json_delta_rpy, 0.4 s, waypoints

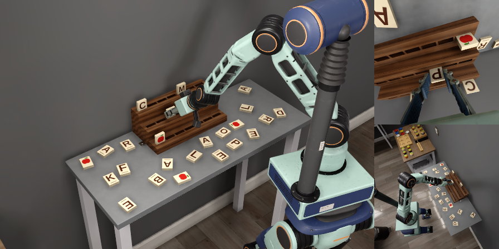R 516 364 111, 70 21 -69, -30 95 -1, 39. Base. Camera -923 831 1245, 74 -27 -62, -34 -94 0

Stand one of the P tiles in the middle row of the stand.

{"arm": {"rotation": {"roll": 0.0, "pitch": 0.1, "yaw": 0.0}, "grip": 0.39}}
